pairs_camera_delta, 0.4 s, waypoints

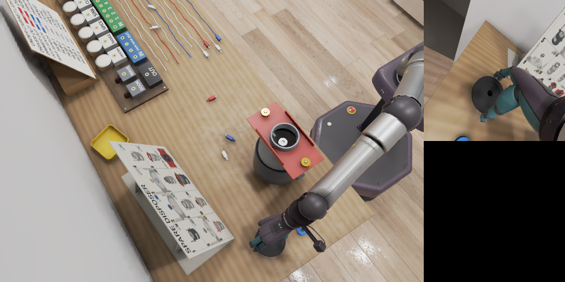R 189 319 1135, 5 41 91, -91 38 -12, 96, tips 15 -11 123, 24 104 125, 6 103 125, -10 43 56, -22 42 51. Base. Camera 1207, -5 -41 -91

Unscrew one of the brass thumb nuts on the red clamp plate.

position x=-2 y=-10 z=-21 rotation rx=+0.0 ry=+0.0 rz=+0.0 thumb thumb_x=+0 thumb_y=-3 thumb_z=-1 index index_x=+0 index_y=+3 index_z=-1 middle middle_x=+0 middle_y=+4 middle_z=+0 ring ring_x=+0 ring_y=-3 ring_z=+7 little little_x=+0 little_y=-2 little_z=+6 | base forward=+0 left=+0 turn_left=+0.0
